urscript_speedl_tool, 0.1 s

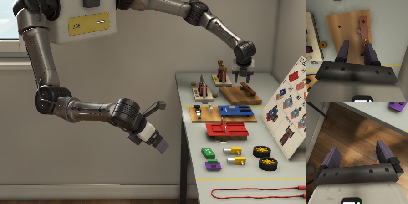R 4 652 1384, 51 74 44, 61 5 -79, 94. L 419 642 2055, 7 88 46, 99 1 -16, 42. Base. Camera 1557, 0 35 94, 100 0 0

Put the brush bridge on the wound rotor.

speedl(in_tool([0.000, 0.000, 0.000, 0.00, 0.00, 0.00]), a=5) # right
rq_move(0) # right
speedl(in_tool([-0.013, 0.067, 0.008, 0.33, -0.02, -0.60]), a=5) # left
rq_move(141) # left
set_base([0.000, 0.000, 0.00])
